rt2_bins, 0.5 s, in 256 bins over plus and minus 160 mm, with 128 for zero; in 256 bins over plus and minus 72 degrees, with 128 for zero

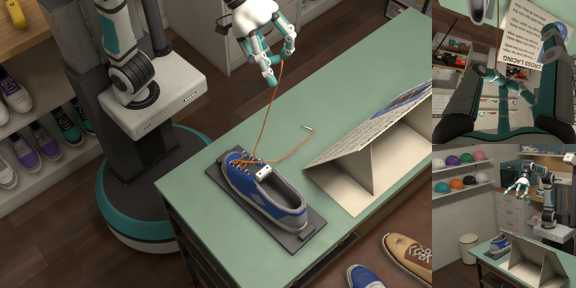R 600 115 401, 66 14 -74, 38 79 49, 3, tips 0 -8 133, 94 -31 143, 7 8 133, -7 7 133, -93 -30 143. Base. Camera 1087 -420 1114, -48 33 -81, 66 75 -8

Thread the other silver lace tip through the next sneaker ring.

0 154 30 129 84 128 155 255 128 128 128 128 128 128 128 128 128 128 128 128 128 128 128 128 128 128
